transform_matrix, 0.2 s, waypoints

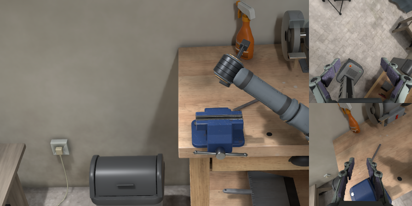R 415 -752 188, -20 -76 -61, -83 46 -31, 36. L 421 335 197, 35 -2 -94, 61 -76 25, 106. Camera 613 489 1061, 4 -79 -62, -100 0 -7
right matrix: -0.515 -0.835 -0.195 0.415 -0.453 0.459 -0.764 -0.752 0.727 -0.305 -0.615 0.188; gripper: 0.036
left matrix: 0.714 0.607 0.349 0.421 0.654 -0.756 -0.024 0.335 0.250 0.246 -0.937 0.197; gripper: 0.106

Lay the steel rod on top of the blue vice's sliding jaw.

right matrix: -0.575 -0.794 -0.197 0.381 -0.550 0.554 -0.625 -0.782 0.605 -0.251 -0.755 0.135
left matrix: 0.713 0.607 0.350 0.421 0.654 -0.756 -0.023 0.335 0.251 0.245 -0.936 0.197
